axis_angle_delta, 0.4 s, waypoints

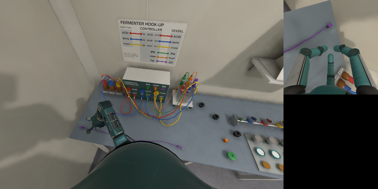R 432 344 96, 27 68 -68, 80 24 56, 20, tips 0 -19 152, 16 9 153, -15 9 152. Base. Camera 105 -1 815, 61 -1 -79, -1 -100 0

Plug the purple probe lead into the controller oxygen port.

position: -2.8 4.5 -4.3; rotation: -0.03 0.98 -0.19 14.7; gripper: 2.0; thumb: 0.0 0.0 0.0; index: 0.0 0.0 0.0; middle: 0.0 0.0 0.0
base: 0.0 0.0 0.0
